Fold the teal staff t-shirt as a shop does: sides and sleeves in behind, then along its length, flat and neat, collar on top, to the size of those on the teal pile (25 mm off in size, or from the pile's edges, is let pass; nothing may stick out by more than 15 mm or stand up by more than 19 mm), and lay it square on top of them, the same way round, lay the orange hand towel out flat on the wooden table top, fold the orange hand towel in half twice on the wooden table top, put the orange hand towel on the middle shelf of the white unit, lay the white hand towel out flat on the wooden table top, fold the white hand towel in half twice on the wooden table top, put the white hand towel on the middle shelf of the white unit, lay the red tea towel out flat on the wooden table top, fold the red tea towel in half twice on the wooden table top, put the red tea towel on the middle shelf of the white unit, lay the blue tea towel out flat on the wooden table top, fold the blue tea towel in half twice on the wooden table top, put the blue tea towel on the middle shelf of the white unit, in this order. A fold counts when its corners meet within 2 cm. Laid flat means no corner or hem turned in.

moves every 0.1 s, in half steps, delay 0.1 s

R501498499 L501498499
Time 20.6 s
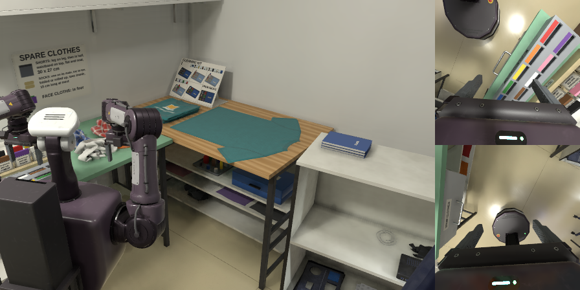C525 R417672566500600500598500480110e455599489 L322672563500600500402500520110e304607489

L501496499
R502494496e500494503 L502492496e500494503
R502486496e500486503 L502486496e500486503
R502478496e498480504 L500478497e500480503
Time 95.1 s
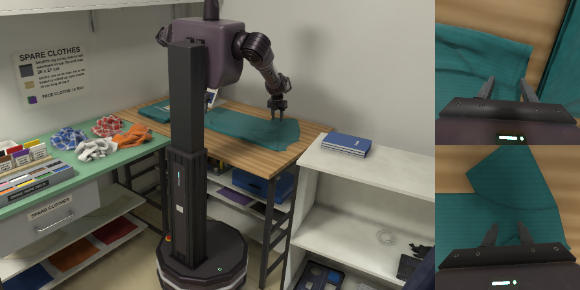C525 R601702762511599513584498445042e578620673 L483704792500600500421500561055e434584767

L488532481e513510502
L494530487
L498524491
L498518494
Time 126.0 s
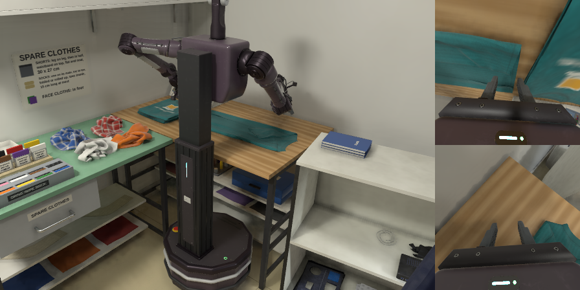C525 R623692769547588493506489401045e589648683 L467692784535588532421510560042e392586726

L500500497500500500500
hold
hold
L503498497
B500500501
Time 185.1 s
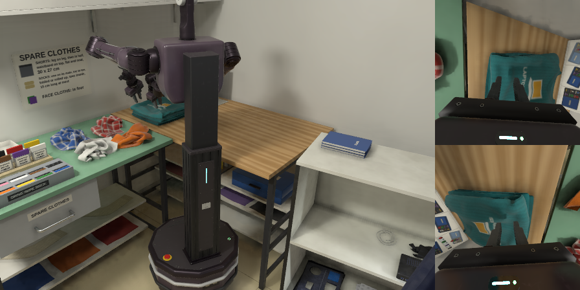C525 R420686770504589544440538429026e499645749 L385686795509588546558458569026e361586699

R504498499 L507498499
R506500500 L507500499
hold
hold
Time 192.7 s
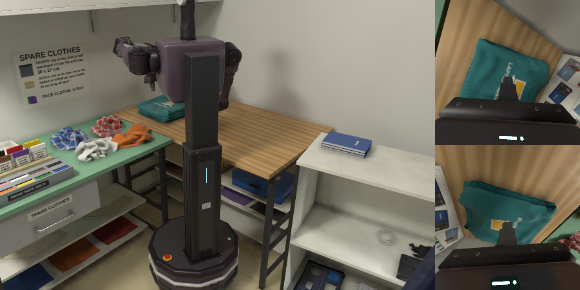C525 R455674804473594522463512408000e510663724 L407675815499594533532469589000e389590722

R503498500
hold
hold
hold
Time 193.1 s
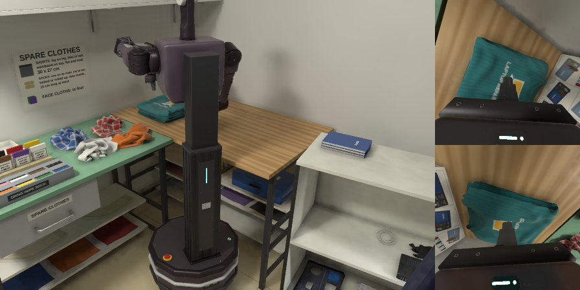C525 R455673804474594523463512408000e511663724 L407675815499594534532468589000e389590721

hold
L498500494
L495500494500498500500 B500500499
L493498493 B500500497
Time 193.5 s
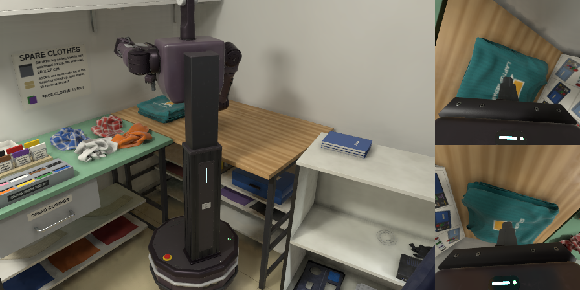C525 R455674804474594523463512408000e511663724 L406675815499594534532468589000e388590721

L492498491 B500500495
L489498491500498500500e496494498 B501499495
L486498491 B501499494
L484498488500496500500 B500499493
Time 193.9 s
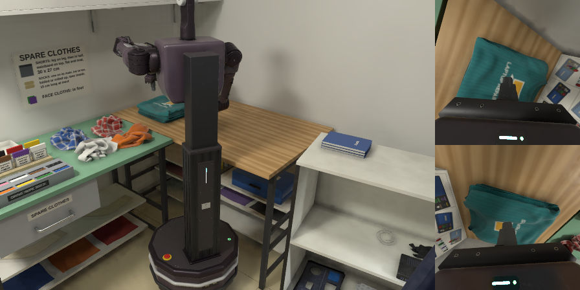C525 R458674804474594523461512409000e512663724 L406675816499594534532468589000e387589722

L484498485500496500500 B500500491
L478498485500496500500 B501500490
L477498483500496500500 B501499489
L471500483500496500500 B501499489
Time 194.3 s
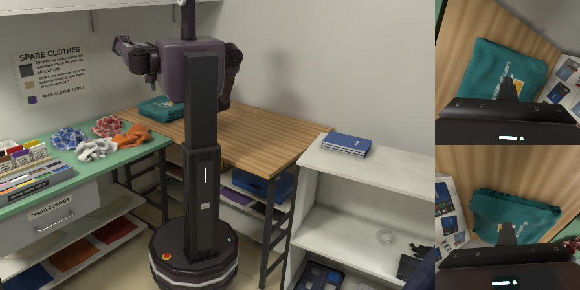C525 R463673805475594524459512410000e514663724 L406675815499594534532468589000e385589723

L473498481500496500500 B501499488
L471498480500494500500 B501499486
L467498478500494500500 B501499485
L466498477500494500500 B501499484
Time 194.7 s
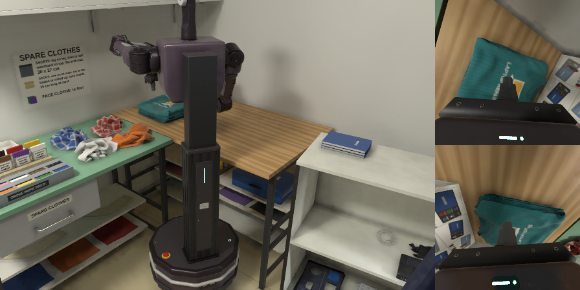C525 R468673806476594525455512411000e517663723 L406675815499594534532468589000e382588724

L463498477500492500500 B501499483
L463498477500492500500 B501498483
L462498475500492500500 B501498482
L458498473500492500500 B501499481
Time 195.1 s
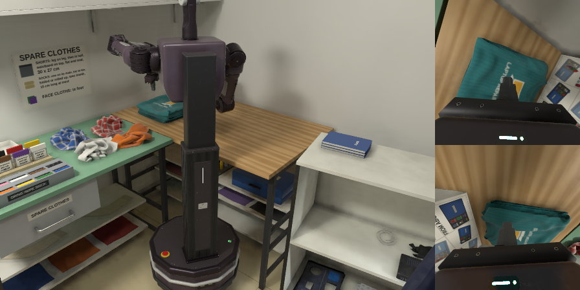C525 R478674807477594526450512414000e520663721 L406675815499594534531468589000e379588725

L458498473500492500500 B502499480
L455498473500492500500 B502498480
L454500472500492500500 B502498479
L455500470500492500500e473494479 B501499478
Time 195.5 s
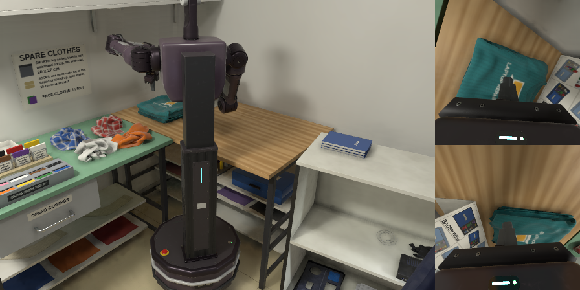C525 R487674808479594528445512418000e524663720 L406675815499594534532468589000e375588727

L454498469500492500500 B501499477
L452498467500492500500 B501498477
L450498467499490501500 B502498477
L449498470499490501500 B502498477
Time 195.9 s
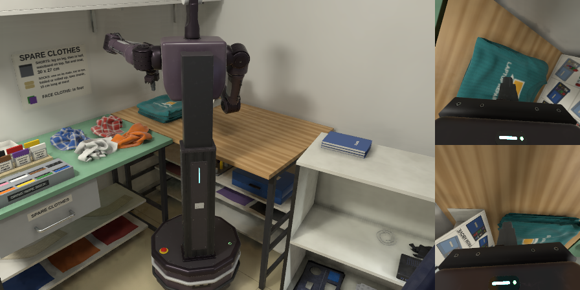C525 R496673808481594529440512421000e528663717 L406675815499594534532468589000e373587729

L449498470500490500500 B502498476
L448498469500490500500 B502498476
R502498496500498500500 L450498467500490500500 B502498476
L448498466500490500500 B501498476
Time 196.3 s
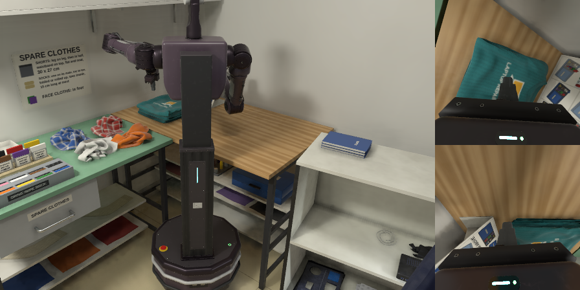C525 R509673807483594530434512426000e533663714 L406675815499594534532468589000e370587730

R501498499500500500500 L448498466500490500500 B501498475
L447498467500490500500 B502498475
L448500469500490500500e474496467 B502498475
R501500499 L448500469499490501500 B502498476
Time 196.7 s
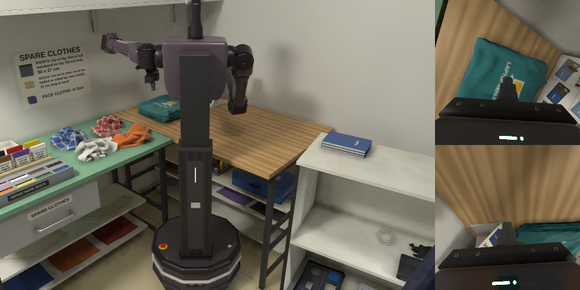C525 R519673806485594531429512431000e537663711 L406675815500594534531468589000e369587731

L450498467499492501500 B502499476
L450496467501492501500 B502499476
L450498467501490501500 B501498476
L450498467500490500500 B501498476
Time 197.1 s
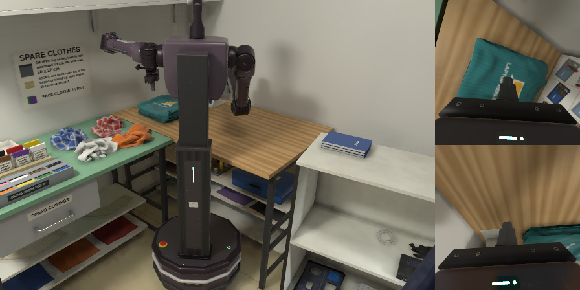C525 R530673804488594532424512436000e541663708 L406675815499594534532468589000e367587732

L452498467500490500500 B502498476
L452498470500490500500 B502498477
L454498472500492500500 B501498478
L454498472500492500500 B501498478
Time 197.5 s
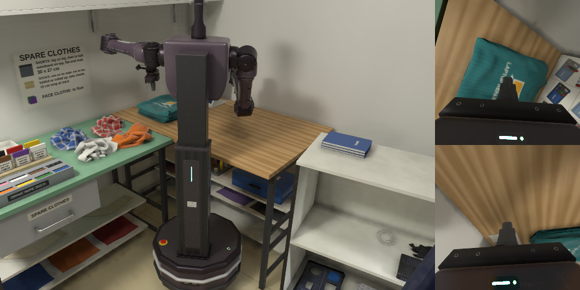C525 R541674801490594533419512442000e545663704 L406675815499594534532468589000e367589732

L454496469500492500500 B502499478
L455496470500492500500 B502499479
L458498473500492500500 B501498480
L459500475500492500500 B501498481
